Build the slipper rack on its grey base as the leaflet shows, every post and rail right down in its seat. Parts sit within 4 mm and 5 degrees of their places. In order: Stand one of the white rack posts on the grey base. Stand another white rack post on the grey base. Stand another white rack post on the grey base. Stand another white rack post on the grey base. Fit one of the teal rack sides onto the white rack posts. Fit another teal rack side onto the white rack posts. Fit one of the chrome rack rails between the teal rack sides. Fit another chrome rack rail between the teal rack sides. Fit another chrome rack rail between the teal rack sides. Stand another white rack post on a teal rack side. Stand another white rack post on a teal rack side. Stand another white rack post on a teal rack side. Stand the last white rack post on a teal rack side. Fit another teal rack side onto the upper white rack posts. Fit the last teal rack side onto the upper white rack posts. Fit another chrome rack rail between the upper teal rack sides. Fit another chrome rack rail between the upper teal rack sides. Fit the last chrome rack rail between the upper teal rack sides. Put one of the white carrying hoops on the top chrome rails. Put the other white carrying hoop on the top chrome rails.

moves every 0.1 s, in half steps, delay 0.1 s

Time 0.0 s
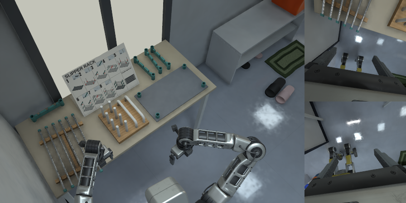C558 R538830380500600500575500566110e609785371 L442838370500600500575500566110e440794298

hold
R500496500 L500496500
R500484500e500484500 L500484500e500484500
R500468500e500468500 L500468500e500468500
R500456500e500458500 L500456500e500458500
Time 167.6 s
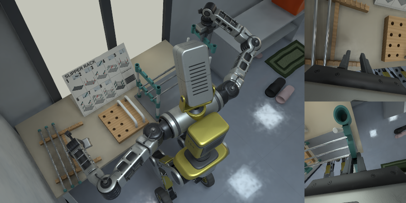C558 R579813552500600500584500554012e635787517 L411869410498593537589485542029e457802336

B500500457
R498498499 B500500471
L499500497
R496500501 L499500496 B497500507
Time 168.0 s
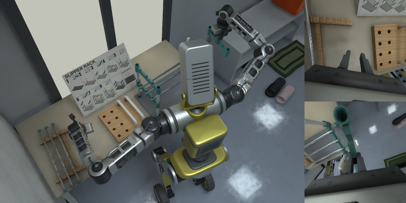C558 R598813548500600500591500542012e648787506 L411869430503593537594485530029e448802350

R496500501 B492500527
B487500544
R498498499 L499500496 B483499555
B482499558
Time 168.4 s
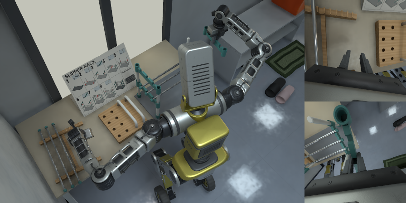C558 R589813547500600500588500548012e643787509 L412869417501593537592485536029e454802340

B484499554
R500500500 B488499542
R500500500 B493500524
R502500501 L501500504
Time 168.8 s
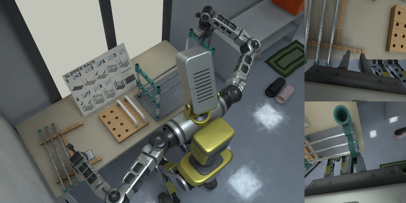C558 R571812545501600500579500561012e630787516 L417869387495593537585485550029e470802319

R502500501
hold
L500500500
hold
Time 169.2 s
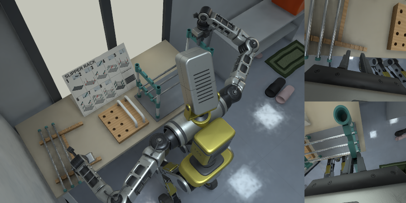C558 R570813544500600500578500562012e629787516 L417869386494593537585485551029e471802317

hold
R503510499
R504518499498500499500
R504524499
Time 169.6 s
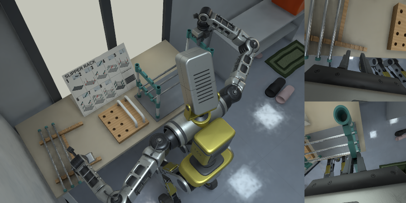C558 R570813544500600500578500562012e629788516 L417869386494593537585485551029e471802317

R503526499
R500528500
R500528500
R500520500
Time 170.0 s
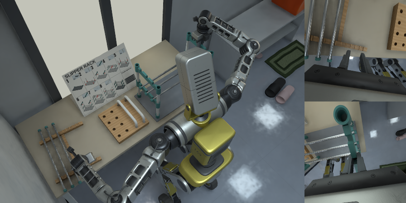C558 R570820544501600499578500562012e631790515 L417869386494593537585485551029e471802317

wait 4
R500500500500500500500
hold
hold
hold
R500500500500500500526
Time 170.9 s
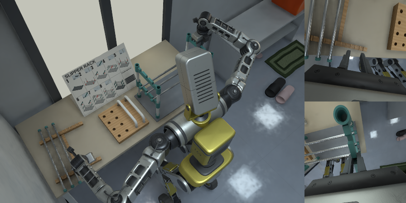C558 R570821544500600500578500562012e632791515 L417869386494593537585485551029e471802317

hold
hold
hold
R503494499500500500526 L493500495
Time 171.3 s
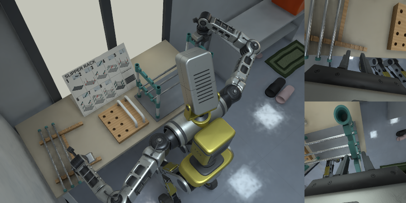C558 R570821544500600500578500562038e632791515 L417869386494593537585485551029e471802317

R510478497 L473500480
R519456494 L451498464
R527438490e507476492 L434498451
R530426487e513450481 L429498447
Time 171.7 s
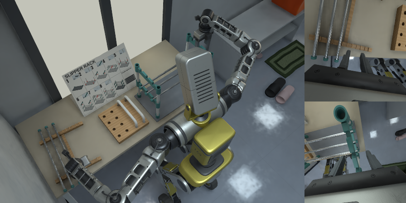C558 R573815543500600500578500562064e632790515 L410869380495593537585485551029e470802318

R532420488e516432472 L440500453
R529424489e516430467 L458500468
R524440492e510444472 L478498484
R517460495e508462477
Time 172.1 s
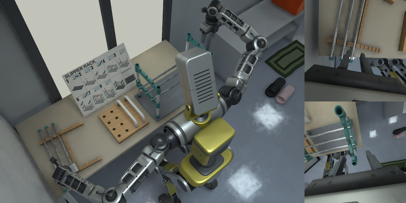C558 R579798541500600500578500562064e635777509 L398869372495593537585485551029e466803321

R510480497e505480487 L500500500
hold
hold
hold
L491508518
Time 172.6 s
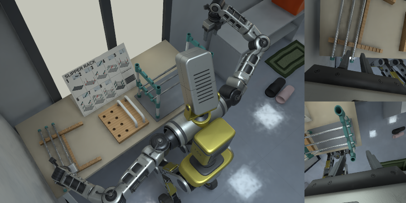C558 R581795540500600500578500562064e636772506 L398869372495593537585485551029e465803322

L480516539
L467526563
L461530573
L459532581
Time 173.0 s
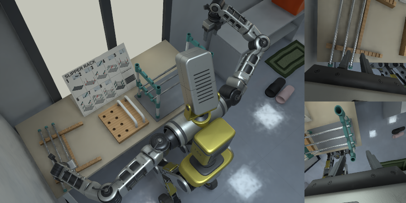C558 R581795540500600500578500562064e636772506 L394872379495593537585485551029e459803327

L461532582
L459532581
L459534579
L465540568
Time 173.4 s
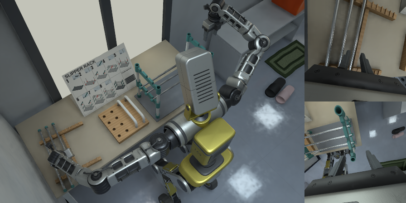C558 R581795540500600500578500562064e636772506 L386879397495593537585485551029e447804342

L473544552
R500500500 L486544527
L495538509
L498524499
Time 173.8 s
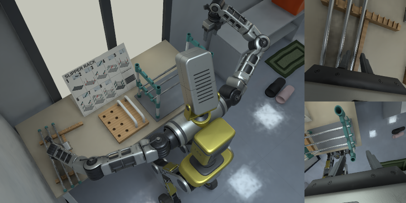C558 R581795540500600500578500562064e636772506 L380888408495593537585485551029e441808356

hold
hold
L501498498499500502470
L501500498
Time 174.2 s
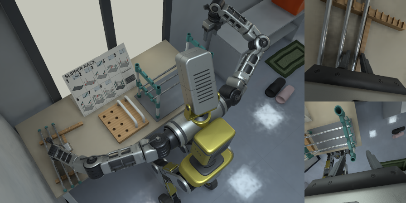C558 R581795540500600500578500562064e636772506 L380891408495593537585485551029e441809358

hold
hold
hold
hold
L502472501e498482493
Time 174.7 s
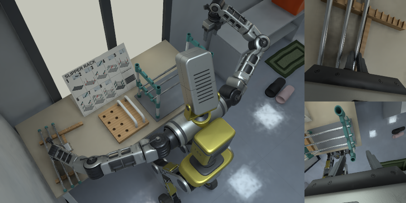C558 R581795540500600500578500562064e636772506 L380891408494593536585486551010e441809357

L507442505
L527422518500504500500
L553420531500512500500
L568422541502518501500
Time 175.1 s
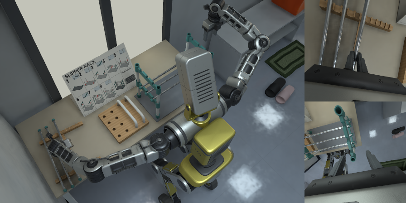C558 R581795540500600500578500562064e636772506 L384879411494593536586486549010e442804352

L576430544501520503500
L579434547501522503500
L580434550500522500500
L580434550500522500500
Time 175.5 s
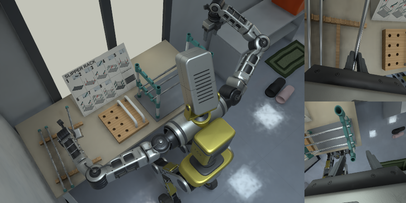C558 R581795540500600500578500562064e636772506 L400863420498593537592487536010e446802344

L580434550501522503500
L580434550501522503500
L579434551500520500500
L577436553500520500500
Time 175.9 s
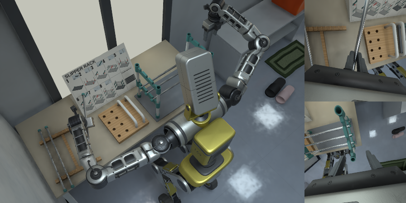C558 R581795540500600500578500562064e636772506 L418849430502593537597489521010e446800344

L577434553502522501500
L579434551502522501500e486476533
L577436553501522503500e484470539
L577436553499522502500e483468547
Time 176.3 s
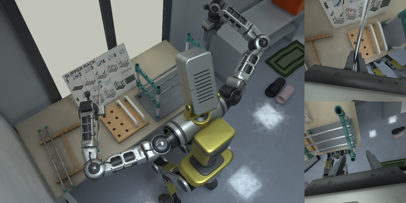C558 R581795540500600500578500562064e636772506 L434835441507593537599490506010e443797350

L576436555499522502500e484464558
L576434555502522501500
L576434555502522501500
L576436555501520503500
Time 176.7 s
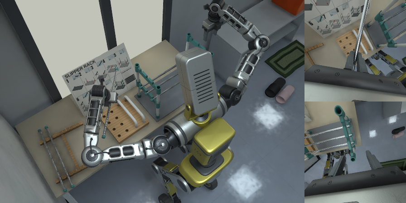C558 R581795540500600500578500562064e636772506 L451821453512593536599492489010e440789362

L576440555499520502500
L575454556502520501500e504458572
L575472558502518501500e509462571
L580488562501520503500e512468579
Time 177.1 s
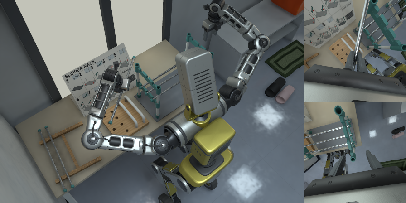C558 R581795540500600500578500562064e636772506 L467810465515593534597493475010e440780377

L586494569501522503500e517474589
L588498569501524503500e522478593
L587500571501524503500e530482595
L587500573501526503500e537484594
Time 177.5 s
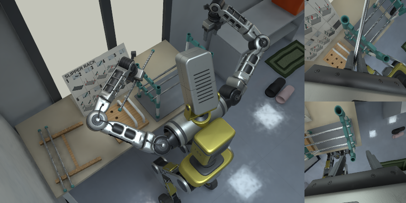C558 R581795540500600500578500562064e636772506 L486809479519593531591495459010e444774396

L587498573502526501500e546488593
L587498573502526501500e553492591
L585498572501526503500e560496589
L584498574503526503500e567498587
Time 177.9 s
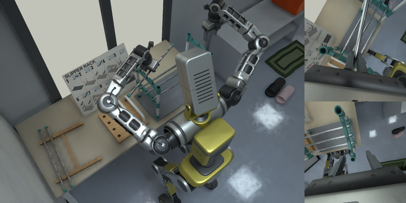C558 R581795540500600500578500562064e636772506 L504809495523593527581497442010e454771417

L581500576503526503500e574502584
L581500576501524503500e585506579
L578500572501524503500e593508573
L565500561503520503500
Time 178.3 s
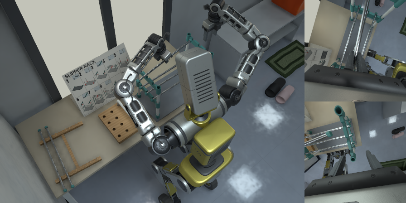C558 R581795540500600500578500562064e636772506 L522809511526594522569498428010e470772435

L547500546504514501500
L523500525502506501500
hold
hold
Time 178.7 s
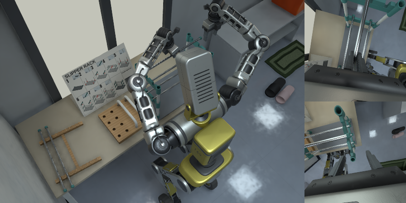C558 R581795540500600500578500562064e636772506 L531809519527594521562500422010e485774444

L498498499
hold
hold
B504500500
B515500500
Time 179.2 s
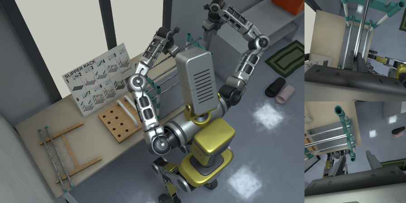C558 R581795540500600500578500562064e636772506 L531809519527594521562500422010e485774444

B526500499
B528500499
B518500499
hold
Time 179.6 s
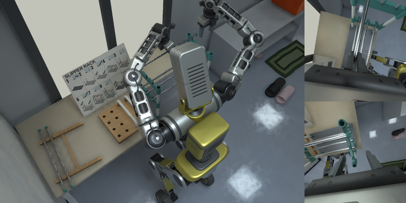C558 R575795548500600499578500562064e631772513 L525809527527594521562500422010e479774451

hold
hold
hold
hold
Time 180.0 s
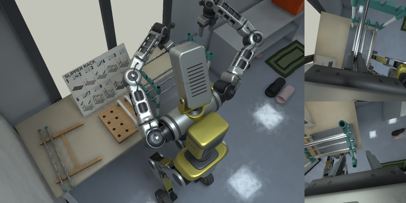C558 R575795548500600500578500562064e630772514 L525809527527594521562500422010e479774452

hold
L501510498
L501520498
L501516498
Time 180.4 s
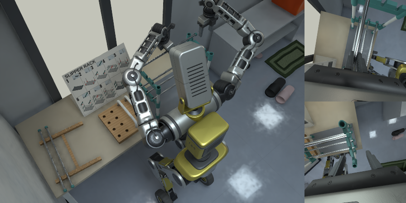C558 R575795548500600500578500562064e630772514 L525809526527594521562500422010e478774452

L501506498
hold
hold
L497508501
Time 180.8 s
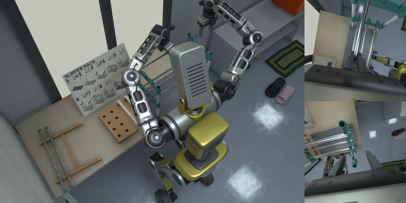C558 R575795548500600500578500562064e630772514 L525812526527594521562500422010e477775452

L497518501500502500500
L498522499
L500522500
L500526500
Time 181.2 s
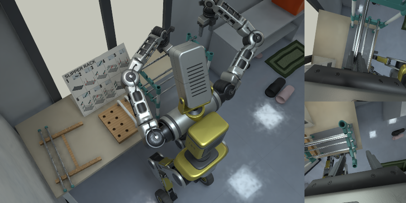C558 R575795548500600500578500562064e630772514 L525815526527594521562500421010e476777452

L500528500
L500518500
hold
hold
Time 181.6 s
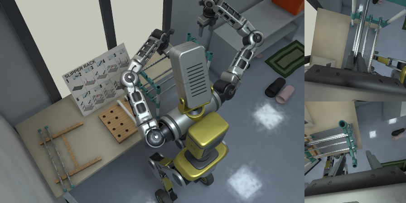C558 R575795548500600500578500562064e630772514 L525819526527594521562500421010e475779453

hold
L500504500
hold
hold
hold
hold
L500500500
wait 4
L500500500500500500519
hold
hold
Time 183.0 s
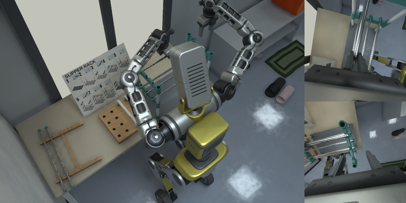C558 R575795548500600500578500562064e630772514 L525819526527594521562500421028e475779453

hold
L500488500
L500464500
L496446494500498500500
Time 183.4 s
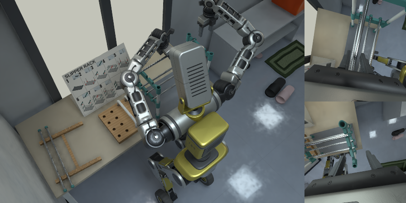C558 R575795548500600500578500562064e630772514 L525817526527594521562500421029e475779453

L484442479499496502500
L465454460499492502500
L445478438498484499500e429476447
L432498423496478499500e412482431
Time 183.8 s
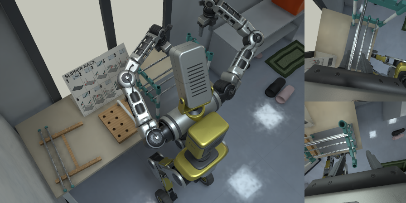C558 R575795548500600500578500562064e630772514 L521807522526594522564500423029e472773449

L426506415496474501500
L426508415496474501500
L426510415496476501500
L426508415496476501500e437500410
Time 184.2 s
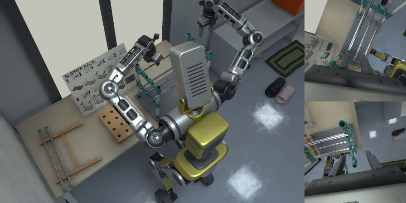C558 R575795548500600500578500562064e630772514 L506808505522595524577499436029e454771433

L426508415497478501500e444502406
L426512415497480501500e449510404
L426522416496480501500e456520404
L428530417496480501500e462526404
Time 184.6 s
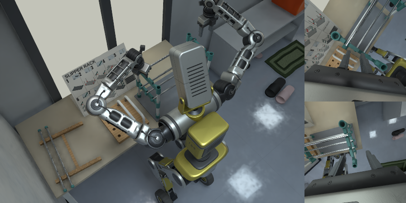C558 R575795548500600500578500562064e630772514 L488810484517595527587499451029e441772414

L429536420496480501500e468532404
L431540420496480501500e475536402
L431542420496480501500e484538401
L431540420496478501500
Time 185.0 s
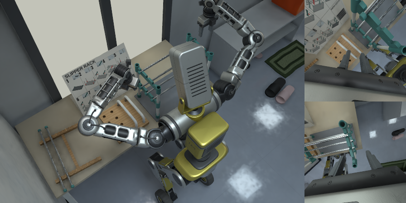C558 R575795548500600500578500562064e630772514 L473818467512596527594498465029e434779392

L433540421497478501500
L433540421497478501500
L431540418496478501500
L431540420496478501500
